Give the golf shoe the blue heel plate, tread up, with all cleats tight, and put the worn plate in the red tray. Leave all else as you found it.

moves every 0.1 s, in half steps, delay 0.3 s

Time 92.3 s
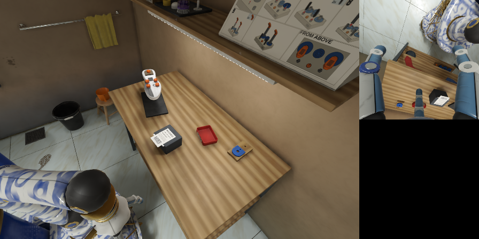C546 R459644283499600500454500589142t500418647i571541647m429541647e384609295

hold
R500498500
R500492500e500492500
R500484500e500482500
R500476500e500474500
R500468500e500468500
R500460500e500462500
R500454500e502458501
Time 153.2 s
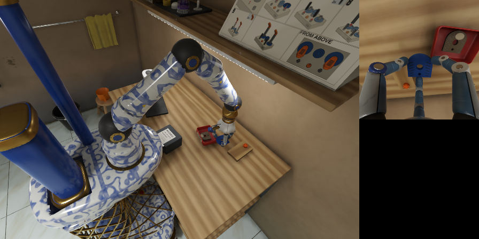C546 R552681393501600500520500598055t500466647i532518646m470518647e500555375

R399458566499538502500
R401454570501536503500
R407452572501536503500
R409448576501538503500
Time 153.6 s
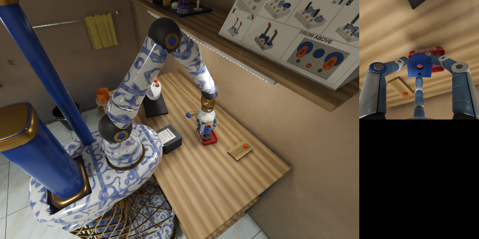C546 R529674406501600500547500588055t500466647i532518646m470518647e483545382

R415444579501538503500
R418442581502538501500
R421442580502538501500
R423442581501536503500
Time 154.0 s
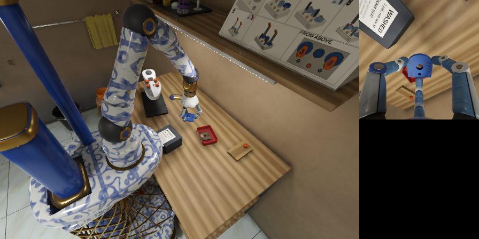C546 R509663421500600500569500572055t500466647i532518646m470518647e467539384

R425440585499536502500
R426444587499538502500
R425450589502538501500
R427458595502538501500
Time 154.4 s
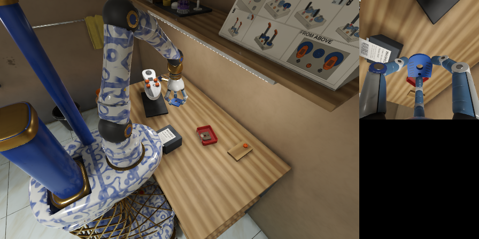C546 R492650439500600500586500550055t500466647i532518646m470518647e457537385

R427466597502538501500
R427474602502538501500
R429482603502536501500e466540563
R433494605502536501500
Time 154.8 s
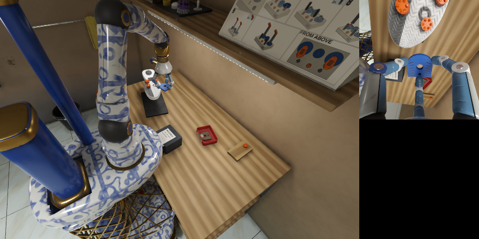C546 R476640459500600499597500524055t500466647i532518646m470518647e451541392

R434504605502536501500
R444514597503534499500
R456520583503528499500
R470518561502520501500
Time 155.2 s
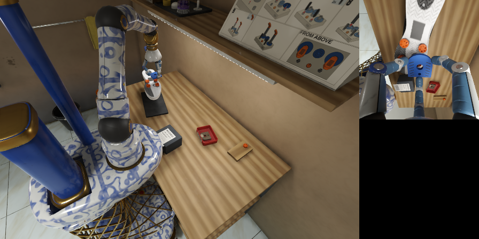C546 R461637481500600499600500496055t500466647i532518646m470518647e444552408

R484514539504512502500
R495506518504506500500
hold
hold
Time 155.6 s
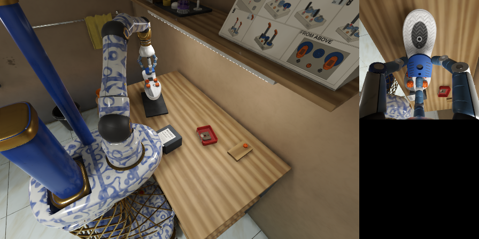C546 R452641497500600499598500478055t500466647i532518646m470518647e442564418

hold
hold
hold
R494510515
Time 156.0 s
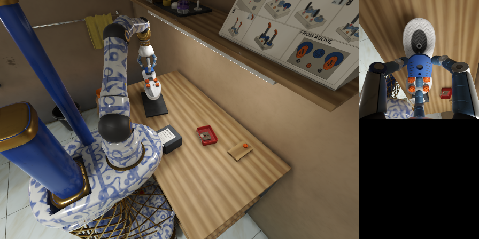C546 R451641498500600500597500476055t500466647i532518646m470518647e441564418

R489520533500498500500
R487528541
R486530538500498500500
R491530525
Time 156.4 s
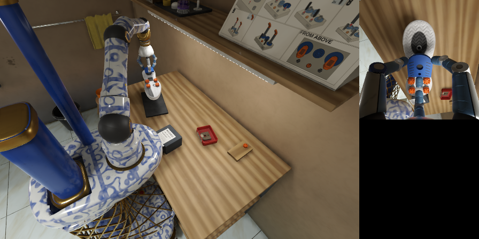C546 R450643502500600500597500477055t500466647i532518646m470518647e442568421

R497526510
R500520500
R499516497i493496499m507495497
hold
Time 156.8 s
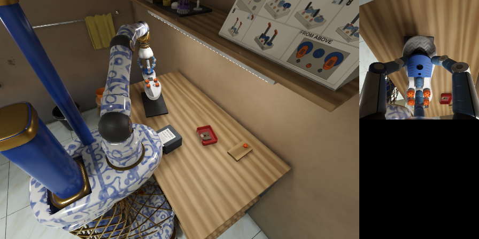C546 R449650507500600500597500477055t500466647i532518646m470518647e442577427

hold
R500500500
hold
Rt500504499i494497499m505497499
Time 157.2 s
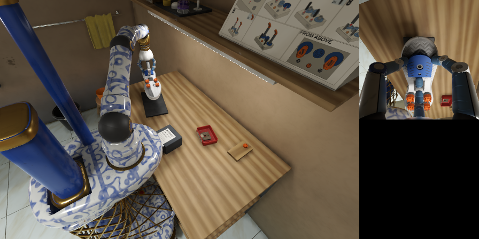C546 R449652507500600500597500477055t500466647i532518647m470517646e442577426

Rt500501500i498499500m502499500
Rt500499500i501500500m499500500
Rt500499500i501500500m499500500
Rt500498500i502501500m499501500
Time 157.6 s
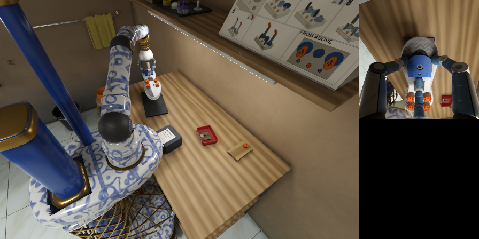C546 R449652507500600500597500478056t500465647i533519647m470518646e442577426

Rt500497500i502501500m498501500
Rt500496500i503502500m497502500
Ri502501500
Rt500498500i500500499m498501500
Ri499500500
R500496500i499500500
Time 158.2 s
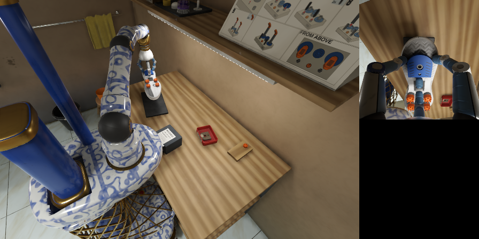C546 R449652507500600500597500478063t500461647i536520647m467520647e442577426

R501482498
R501464494500498500500
R507448465500490500500
R513440434500480500500
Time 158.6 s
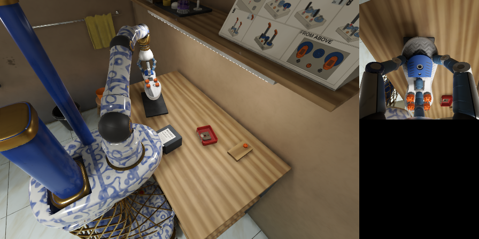C546 R449650507500600500597500478065t500460647i535520647m465520647e442577426

R518434407500470500500
R523434394498464499500
R531444387497460501500
R540458383496460500500
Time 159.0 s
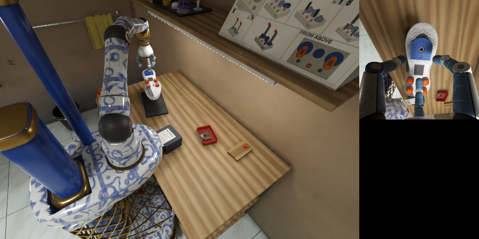C546 R451638495500600501600500491065t500460647i535520647m465520647e442559415

R552480382496460498500
R560500384498460499500
R567514388497460501500
R570524390496460500500
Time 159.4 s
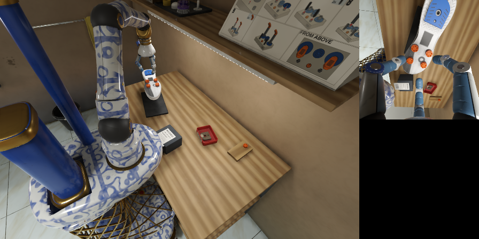C546 R459630470500600501598500521065t500460647i535520647m465520647e445541393

R573532394496460498500
R573538398496460498500
R574542399498460499500
R574544401498460499500
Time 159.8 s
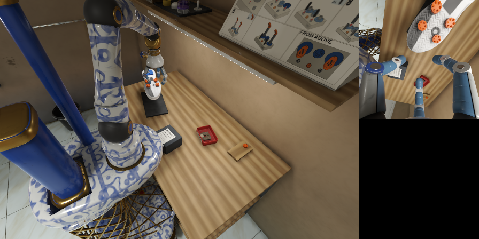C546 R473634447500600501587500549065t500460647i535520647m465520647e450534378

R574546404498460499500
R575550406496460498500
R575552406496460498500
R575552406498460499500
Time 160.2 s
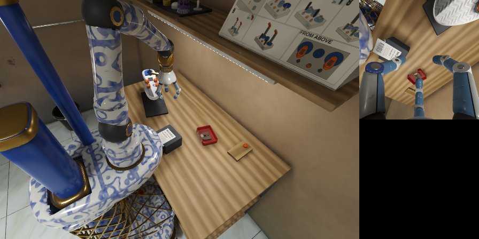C546 R489644426500600501569499572065t500460647i535520647m465520647e454532370

R578552410498460499500
R580554411498460499500
R582554415498460499500e560522523
R587554418499462497500e571526520
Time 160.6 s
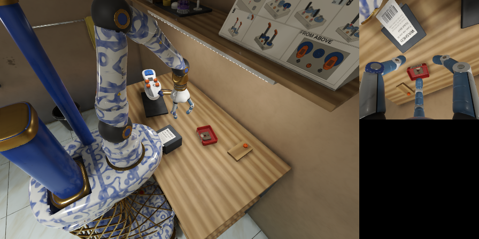C546 R505655406499600501544500590065t500460647i535520647m465520647e461533371

R593554423497460496500e584534509
R598554428497460496500
R602552437498460499500
R608550447498460499500
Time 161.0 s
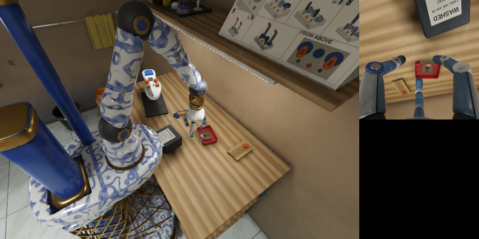C546 R524667388499600500516500599065t500460647i535520647m465520647e477539373

R615548459499460497500
R621546474499460497500
R624540494499460497500
R625534513501460498500
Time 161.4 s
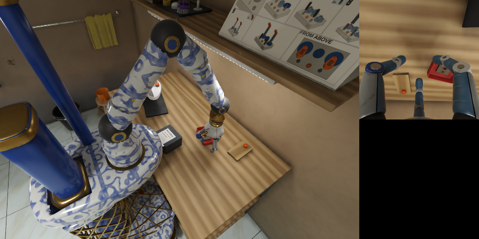C546 R546678377499600500486500599065t500460647i535520647m465520647e498550370

R623526532501460498500
R619518548500462496500e554588518
R602510559500464496500
R583506561499468497500
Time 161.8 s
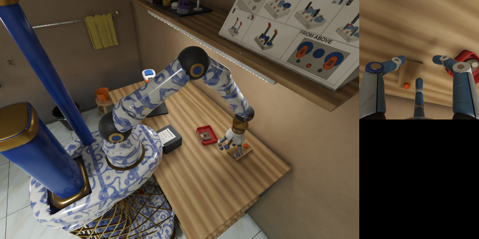C546 R572685378498600500458499591065t500460647i535520647m465520647e514568368

R560502548501478498500
R538500534502486496500
R519498519
hold
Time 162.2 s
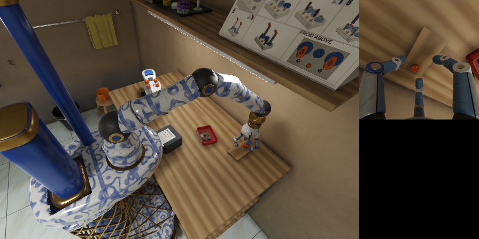C546 R591687389499600499438500579065t500460647i535520647m465520647e522585372

R501500503
R499500502500500500500
hold
hold
hold
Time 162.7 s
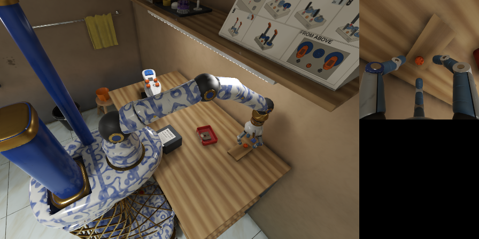C546 R593687391500600500436500577065t500460647i535520647m465520647e523587372

R500512500t500506500i495497500m505497500
R499524502t500512500i490494500m509494500
R499528502t500513500i489494500m510494500
R500522500t500508500i490494500m510494500
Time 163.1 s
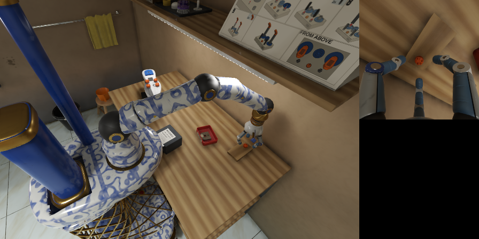C546 R593688391500600500436500577063t500461647i534520647m466520647e523588372

R500520500t500504499i495497499m505497499
R500518500t500502500i498499500m501499500
R500510500t500502499i498499499m501499499
Rt500505499i494496498m505497499
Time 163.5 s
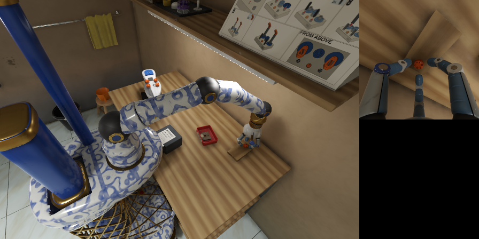C546 R593693391500600500436500577037t500473647i523513647m477513646e524592373

Rt500501500i499499500m501500500
R500500500t500503499i496498499m504498499
Rt500501501i500500501m500500501
Rt500503501i497498501m502499501
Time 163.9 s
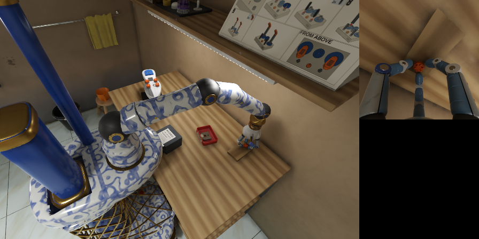C546 R593695391500600500436500577028t500478646i519511646m480511645e524592373

Rt500503501m502499501
Rt500505500i496498500m504498500
Rt500505500i495497500m504498500
Rt500503500m504498500
Rt500501500i499499500m501500500
Rt500506497i493496496m507496497
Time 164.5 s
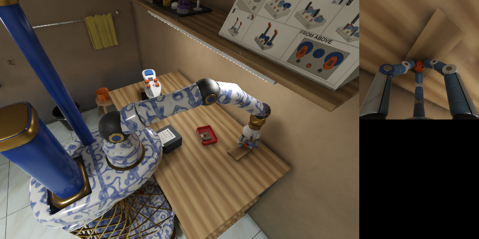C546 R593695391500600500436500577022t500482647i516509647m483510646e524592373

Rt500512494i486492491m513492492
Rt500515492i482490488m518490489
Ri483490490m517490490
Rt500510496i489493494m511494494
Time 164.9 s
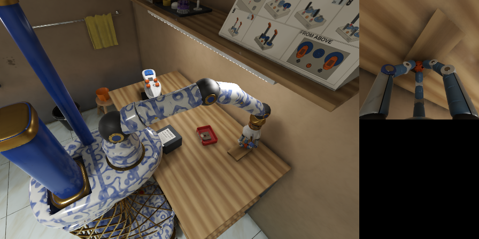C546 R593695391500600500436500577018t500483647i514508646m485509646e524592373

Rt500509496
hold
hold
R500482500
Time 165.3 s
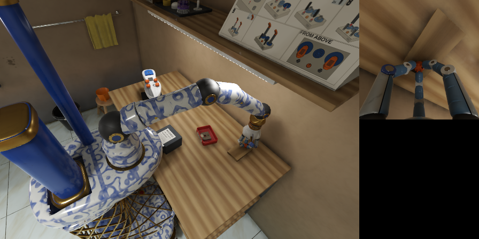C546 R593695391500600500436500577017t500484646i514508646m485509646e524592373

R496464495500498500500
R470460475500492500500
R441470450500486500500
R417482430500476500500t500511495i488493493m512493493
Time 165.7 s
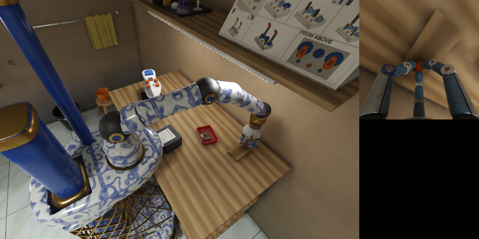C546 R593691391500600500436500576017t500483646i514508646m485509646e523589372

R405492419499468502500t500512494i486492492m514492492
R397494422499466502500t500513493i484491491m515491491
R391490432499466502500t500514493m516491491e456426460
R384478463498466504500e446428478
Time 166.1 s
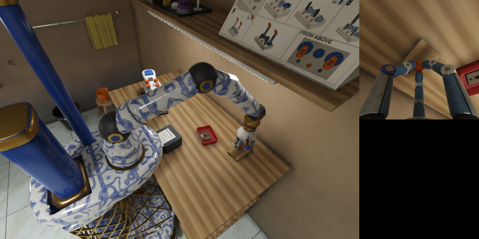C546 R577687378501600500424501565017t500484646i514508646m485508646e516570364

R379466497498466504500e435428490
R383456528499466502500e427432504
R390450548501466503500e423438513
R396448562500466504500e423446517
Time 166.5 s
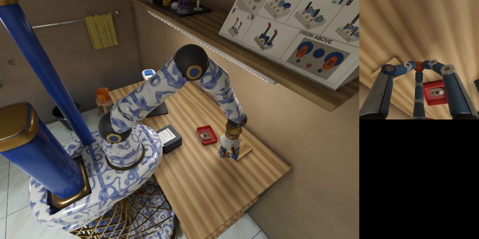C546 R552682370501600500410501544017t500484646i514508646m485509646e504554358

R402448572498466504500
R407446580499466502500
R410446583501466503500
R415446586501466503500
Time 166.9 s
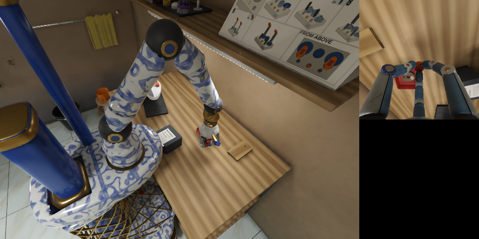C546 R530671382501600500402501520017t500484646i514508646m485509646e487541362

R418444590501466503500
R419444593500466504500
R422446594501466503500
R423448597501466503500
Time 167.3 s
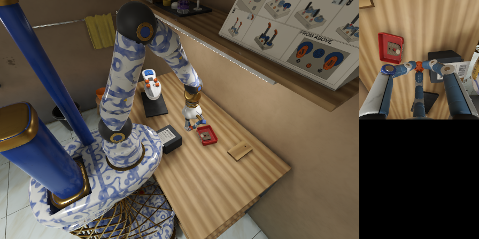C546 R511660399501600500400501495017t500484646i514508646m485509646e471535364

R423448597501466503500
R424450600501466503500
R425454603501466503500
R425458605501466503500
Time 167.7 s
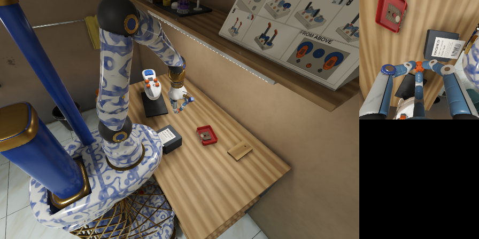C546 R494648419501600500405501470017t500484646i514508646m485509646e463533366

R426460608502466501500
R428466609502466501500
R431472611502466501500
R435478613500466500500
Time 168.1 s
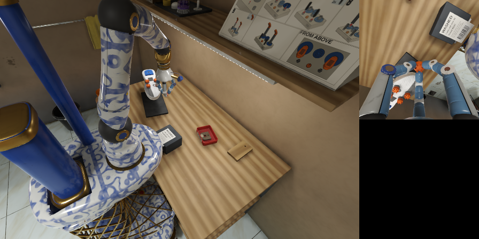C546 R478639441501600500415500447017t500484646i514508646m485509646e463535373

R437482614500466500500
R439490617502468501500
R443498619502468501500
R449510620502466501500
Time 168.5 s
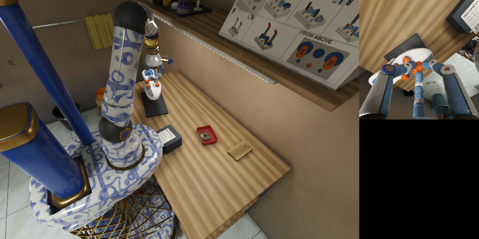C546 R464634465501600499432500427017t500484646i514508646m485509646e467542390

R456518620502466501500
R465524611503470499500
R473528597504474500500
R481524569504480500500
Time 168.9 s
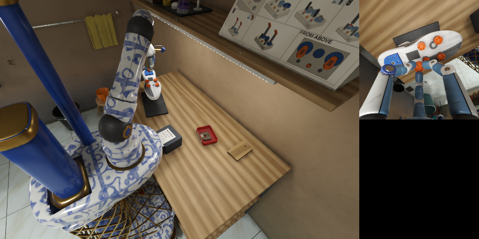C546 R453635491500600498452498412017t500484646i514508646m485509646e465560412

R492518544503488499500
R498508521503494499500
hold
Rt500508496i488494494m511493494
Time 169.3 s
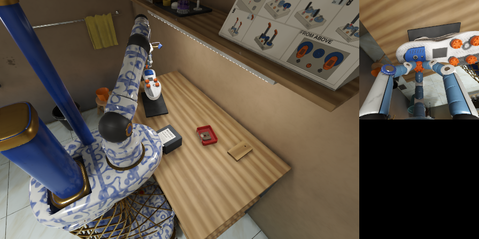C546 R449640506500600499465499406017t500484646i514508646m485509646e458578426

hold
hold
R503514499t500509496
R503528499
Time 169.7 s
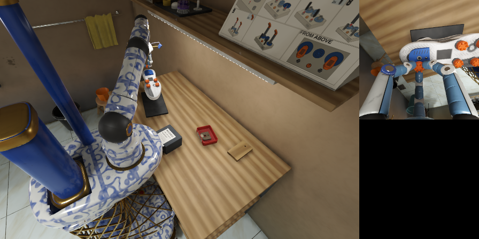C546 R449640507500600500466500406017t500484646i514508646m485508646e457579426

R503532499
R502528501
R502520501
R500514500
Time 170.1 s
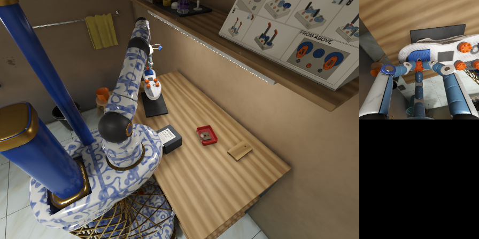C546 R449645507500600500466500406017t500484646i514508646m485508646e459579426

hold
hold
Ri488493494
Rt500509496i487492493m513493493
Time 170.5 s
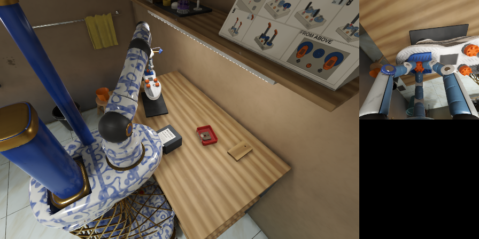C546 R449648507500600500466500406017t500484646i514508646m485509646e459580427

R500500500500508500500t500512494i483490490m517491490
R500500500500548500500t500511495i485491491m515492492
R500500500500592500500
R501500498502612501500t500512495i483491490m516490491
R501500498502616501500t500514493i480490488m517488489
R500500500500618500500t500515492i478490486m519487487
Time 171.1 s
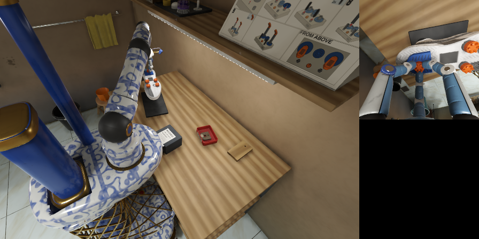C546 R449648507500600500444500417017t500484646i514507646m486509646e458580427

R500500500500618500500t500516491i477489485m521487486
R500500500502618501500t500516492
R500500500502616501500
R500500500502616501500
